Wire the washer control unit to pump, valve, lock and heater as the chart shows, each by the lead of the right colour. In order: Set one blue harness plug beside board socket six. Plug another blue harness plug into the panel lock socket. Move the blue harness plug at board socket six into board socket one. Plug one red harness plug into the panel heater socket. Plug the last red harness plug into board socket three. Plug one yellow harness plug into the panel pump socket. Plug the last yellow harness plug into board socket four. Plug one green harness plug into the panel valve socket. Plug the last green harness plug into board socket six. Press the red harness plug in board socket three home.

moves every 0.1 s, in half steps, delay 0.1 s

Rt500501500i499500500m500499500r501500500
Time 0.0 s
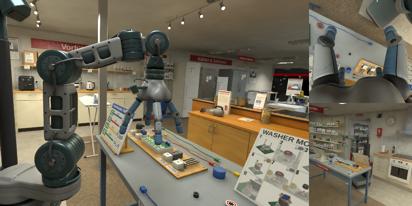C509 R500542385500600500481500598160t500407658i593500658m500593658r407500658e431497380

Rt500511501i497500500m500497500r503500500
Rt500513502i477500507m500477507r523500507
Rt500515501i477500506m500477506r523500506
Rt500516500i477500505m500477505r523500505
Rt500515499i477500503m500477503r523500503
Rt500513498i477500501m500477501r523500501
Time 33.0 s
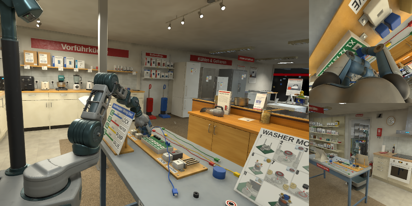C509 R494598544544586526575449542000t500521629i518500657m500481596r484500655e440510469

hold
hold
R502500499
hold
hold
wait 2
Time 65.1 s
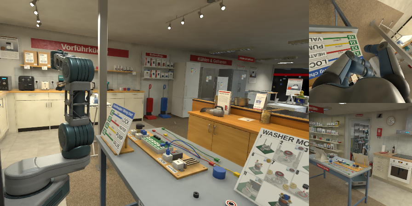C509 R382537516497576564497436576000t500521629i527500657m500481596r474500658e423498422

B496499580
B496499577
B496499574
B496499571
B496499567
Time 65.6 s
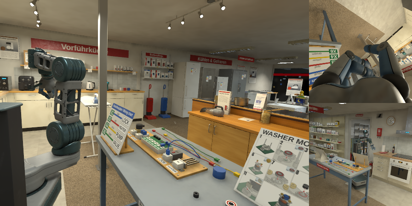C509 R344537507479576561475436572000t500521629i527500657m500481596r474500658e411498428

B496499563
R502500499 B497499558
B498499553
R501500502 B498499549
B497499544
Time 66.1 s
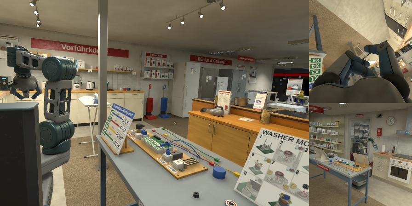C509 R318537492466576554459436565000t500521629i527500657m500481596r474500658e401498430

B498499538
B499499531
R501500502 B499499526
B499499521
B499499515
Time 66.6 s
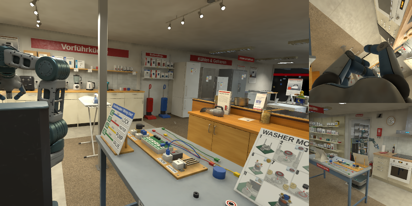C509 R305537481459576550451436559000t500521629i527500657m500481596r474500658e395498430

R501500502 B500499508
R501500502 B502499502
B506499499
B512499499
B519499501
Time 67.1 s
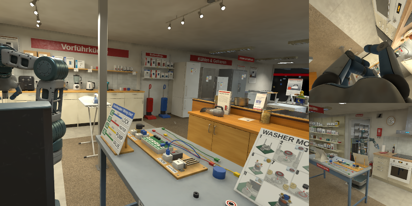C509 R303537482458576549451435558000t500521629i527500657m500481596r474500658e394498432

B526499504
B533500507
B539500508
B545500506
B550501504
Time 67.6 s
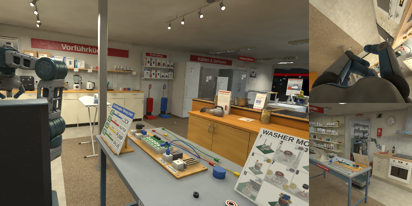C509 R296537497459576550452435559000t500521629i527500657m500481596r474500658e385498448

B555501504
B559501502
B563501499
B566501498
B569501497
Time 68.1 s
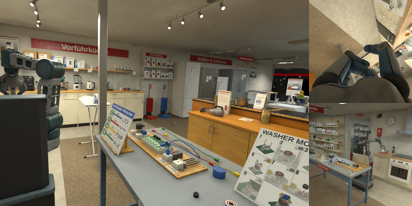C509 R280537525460576550453436560000t500521629i527500657m500481596r474500658e367498475

B570501496
B572501495
B572501494
B572501493
B572501492
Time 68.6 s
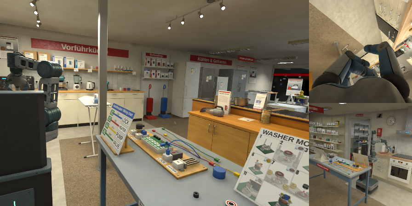C509 R260537559461577551454436561000t500521629i527500657m500481596r474500658e347498508

B571501491
B568501491
B565501491
B562500491
B558500491
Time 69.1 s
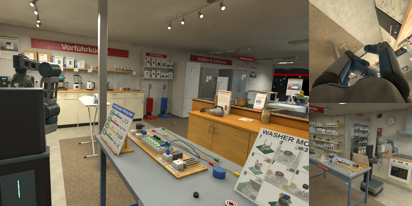C509 R244537593462576552455436562000t500521629i527500657m500481596r474500658e330498539

B553500493
B548501495
B543500495
B537500495
B530500496
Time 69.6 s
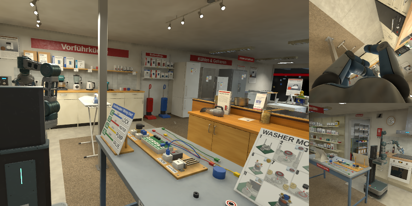C509 R233537618463577553456436563000t500521629i527500657m500481596r474500658e318498561

B524501498
B518501498
B511501498
hold
hold
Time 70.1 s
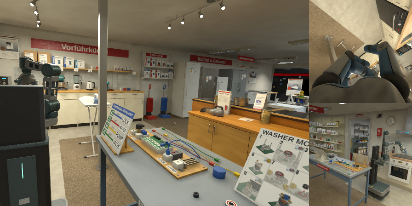C509 R229537628464577553457436563000t500521629i527500657m500481596r474500658e314498568

hold
hold
hold
hold
hold
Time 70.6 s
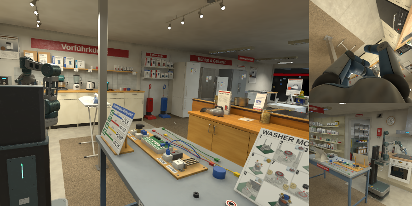C509 R229537627464576553457436563000t500521629i527500657m500481596r474500658e314498568

hold
hold
B500500499
B503500496
B509500490
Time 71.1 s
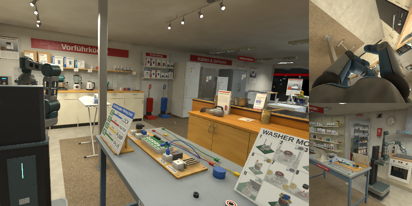C509 R229537627464576553457435563000t500521629i527500657m500481596r474500658e314498568

B515500481
B520499471
R501500502 B526499463
B531499458
B536498452
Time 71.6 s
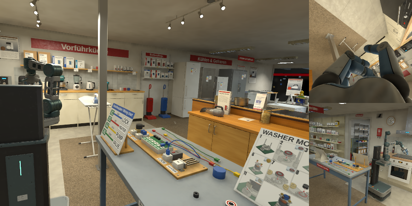C509 R234537644468576556463435567000t500521629i527500657m500481596r474500658e314498578

R501500502 B542497445
B547497441
R502502503 B550496437
B554496432
B558495429
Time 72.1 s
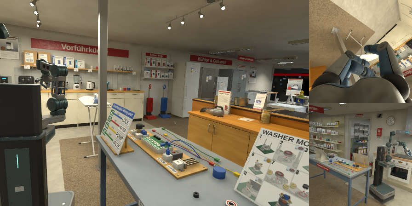C509 R253537680482576562478435573000t500521629i527500657m500481596r474500658e317498597

B562495427
B565494424
B567494422
B568494421
B570494420
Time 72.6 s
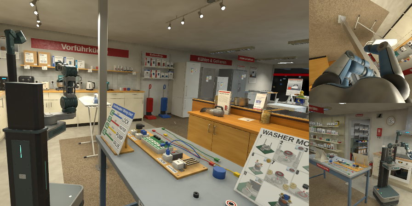C509 R291537720500576564501436576000t500521629i527500657m500481596r474500658e327498622

B571493419
B572493418
B572493419
B571494420
B570494421
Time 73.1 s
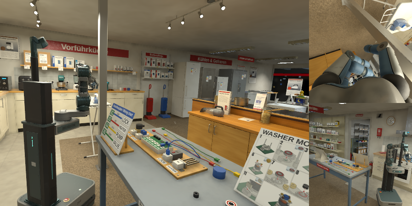C509 R343537750521577561525436572000t500521629i527500657m500481596r474500658e346498646

B569494422
B567494422
B565494426
B562495430
B559495435
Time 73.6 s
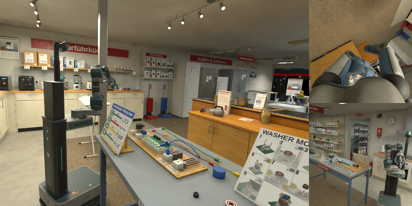C509 R397537762538577552545436562000t500521629i527500657m500481596r474500658e370498661

B555495438
B552496443
B548497450
B543497456
B538498461
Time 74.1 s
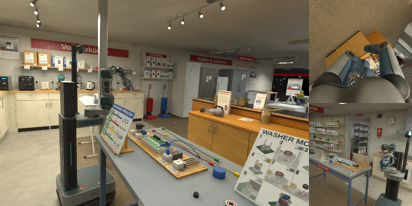C509 R441537759549577542558436550000t500521629i527500657m500481596r474500658e390498667

R497498499 B533498468
B528499474
B522499480
B516499487
B511499491
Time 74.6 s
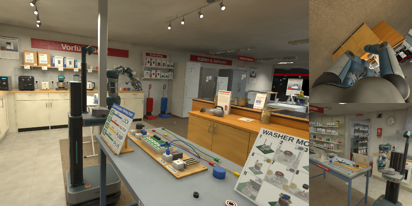C509 R462537755553577536564436543000t500521629i527500657m500481596r474500658e402498669

R498500501 B506499496
B504499500
B508499500
B517499499
B526499501
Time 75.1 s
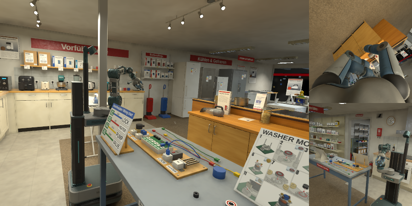C509 R467537755554576535564435541000t500521629i527500657m500481596r474500658e406498671

B535500506
B543500509
B549501509
B555501508
B560501507
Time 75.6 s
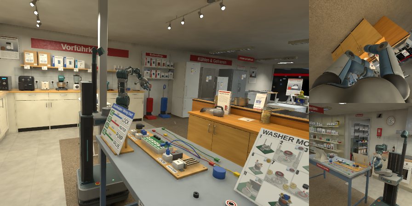C509 R489537765554576535564435541000t500521629i527500657m500481596r474500658e427498681

B565502505
B568502505
B569502502
B569502500
B569502499
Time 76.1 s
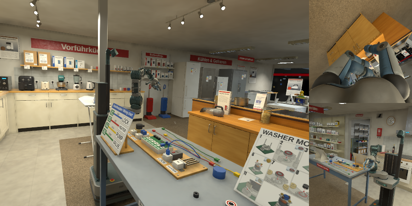C509 R521537783554576535564436542000t500521629i527500657m500481596r474500658e460498699

B568502498
B565501497
B560501496
B555501496
R497498499 B549501497
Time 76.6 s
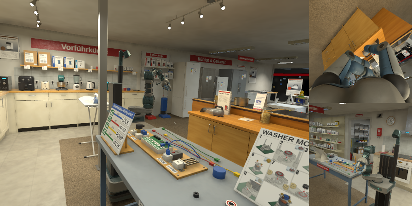C509 R552537798554577535564436541000t500521629i527500657m500481596r474500658e490498714

B543501496
B535501496
B527501497
B518501497
B509501498
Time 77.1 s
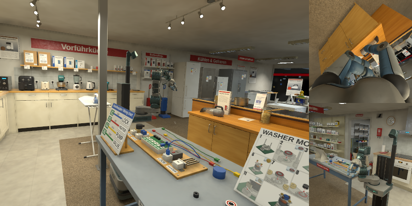C509 R568537806554577535565436541000t500521629i527500657m500481596r474500658e506498722

B503501498
B504501497
B509501494
B514501488
B518501481
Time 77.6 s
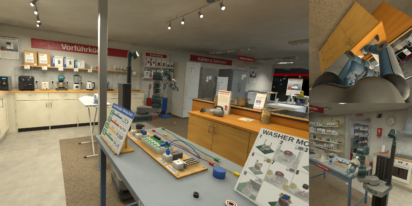C509 R573537806555576534565436540000t500521629i527500657m500481596r474500658e509498723

B522500476
R502500499 B527500471
B532500466
B536499462
B539499457
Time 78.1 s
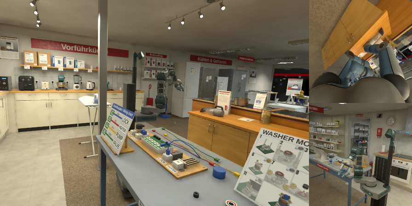C509 R593537801558576528569436534000t500521629i527500657m500481596r474500658e522498724

R502500499 B543498454
B547498451
B551497448
B554497446
B557496443
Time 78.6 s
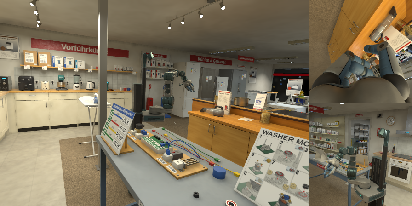C509 R626537786562576518573436521000t500521629i527500657m500481596r474500658e543498723

B560496442
R501500497 B562495441
B565495440
B567495439
B569495439
